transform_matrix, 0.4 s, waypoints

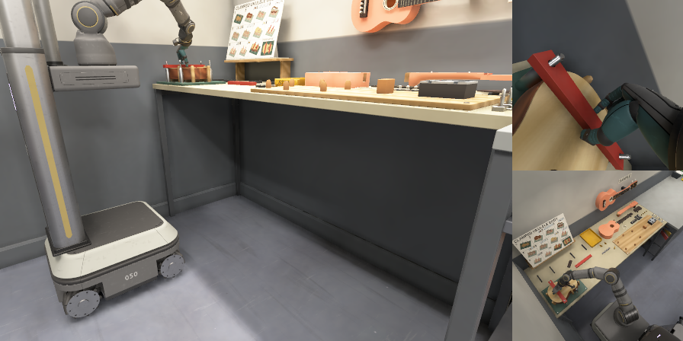R 537 254 897, 23 8 -97, 0 100 8, 21, tips 12 15 104, 13 60 105, 5 37 54. Base. Camera -229 -1298 877, 59 74 -32, 78 -63 -1
matrix: -0.972 0.004 0.234 0.537 0.023 0.996 0.081 0.254 -0.233 0.084 -0.969 0.897; gripper: 0.021; thumb: 0.012 0.015 0.104; index: 0.013 0.060 0.105; middle: 0.005 0.037 0.054
base: 0.000 0.000 0.000

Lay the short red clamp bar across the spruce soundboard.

matrix: -0.972 0.004 0.234 0.537 0.023 0.996 0.081 0.254 -0.233 0.085 -0.969 0.903; gripper: 0.025; thumb: 0.013 0.013 0.104; index: 0.013 0.064 0.105; middle: 0.005 0.036 0.062
